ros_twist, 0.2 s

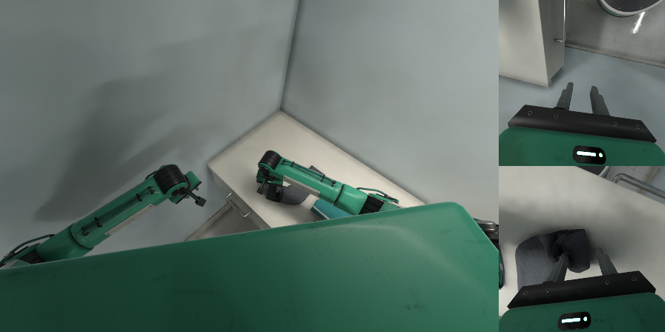R 468 -161 828, -5 -10 -99, 40 91 -11, 55. L 448 172 941, 26 -1 -97, -56 81 -16, 34. Base. Camera 123 -10 1610, 52 -8 -85, -14 -99 0

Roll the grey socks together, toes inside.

right_twist: {linear: {x: -0.007, y: -0.010, z: -0.051}, angular: {x: -0.03, y: 0.01, z: 0.01}}
right_gripper: {position: 0.043}
left_twist: {linear: {x: 0.000, y: 0.000, z: 0.000}, angular: {x: 0.00, y: 0.00, z: 0.00}}
left_gripper: {position: 0.034}
cmd_vel: {linear: {x: 0.000, y: 0.000}, angular: {z: 0.00}}
